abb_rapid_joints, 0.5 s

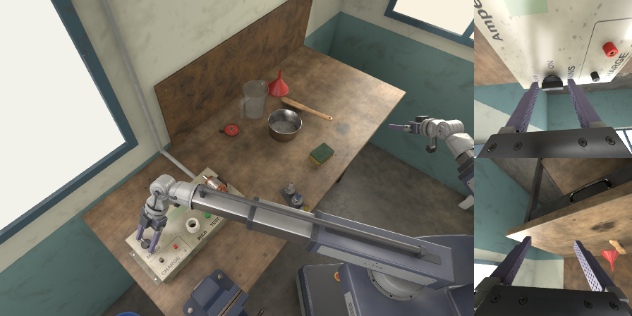R joints -6 4 10 0 -44 0, 632 -110 116, 71 8 -70, -11 99 0, 80. L joints 69 146 146 -32 -77 70, 205 911 83, -39 40 -83, -71 -71 0, 54. Torso joints 692. Camera -121 620 1010, 57 -3 -82, -6 -100 0
T_ROB_R: MoveAbsJ [-5.7,3.9,10.2,0.4,-44.1,-0.5], vmax, fine, tool0;
T_ROB_R: g_MoveTo 80.0;
T_ROB_L: MoveAbsJ [68.9,146.0,146.0,-31.6,-76.8,69.7], vmax, fine, tool0;
T_ROB_L: g_MoveTo 53.9;
Set_torso [692.0];

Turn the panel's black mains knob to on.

T_ROB_R: MoveAbsJ [-5.7,3.9,10.3,0.3,-44.1,-0.4], vmax, fine, tool0;
T_ROB_L: MoveAbsJ [68.9,146.3,146.3,-31.4,-77.0,69.7], vmax, fine, tool0;
T_ROB_L: g_MoveTo 13.8;
